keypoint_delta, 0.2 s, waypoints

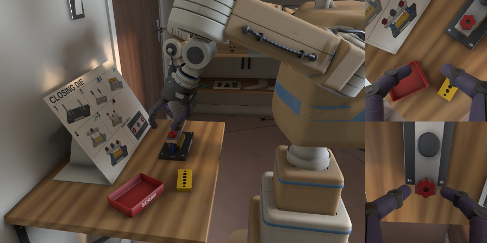R -28 423 956, 0 100 0, -98 0 18, 40, tips 0 -29 146, 0 28 146. L -64 351 729, -41 88 23, 84 27 47, 40, tips 0 29 146, 0 -28 147. Base. Camera 1301, -2 43 90, 100 4 0

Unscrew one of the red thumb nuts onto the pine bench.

R500509500496500500505501500t500500500i500500500 L500500500496498498504501502i500500500 B500500500
